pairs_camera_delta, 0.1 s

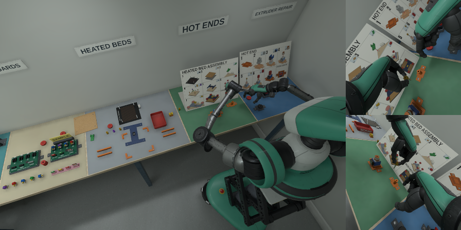R 519 -109 1192, -13 60 79, -78 -56 29, 38, tips 15 11 125, 15 83 125, 6 44 74, -10 40 66, -22 39 59. L 395 -129 1196, 2 55 83, -31 80 -52, 2, tips 15 -34 124, 16 -58 125, 7 -44 66, -9 -40 58, -21 -40 53. Base. Camera 1061, -3 -56 -83

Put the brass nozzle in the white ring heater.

R: position x=-27 y=+10 z=+5 rotation rx=-3.1 ry=-3.2 rz=+8.3 grip=+1 thumb thumb_x=+0 thumb_y=+0 thumb_z=+0 index index_x=+0 index_y=+0 index_z=+0 middle middle_x=+1 middle_y=+0 middle_z=+0 ring ring_x=+0 ring_y=+0 ring_z=+0 little little_x=+0 little_y=+0 little_z=-1 | L: position x=-43 y=+20 z=-21 rotation rx=-0.6 ry=-4.8 rz=-7.0 grip=-2 thumb thumb_x=+2 thumb_y=-12 thumb_z=-4 index index_x=+2 index_y=+12 index_z=-3 middle middle_x=+0 middle_y=+0 middle_z=-2 ring ring_x=+0 ring_y=-1 ring_z=-1 little little_x=+0 little_y=-1 little_z=-2
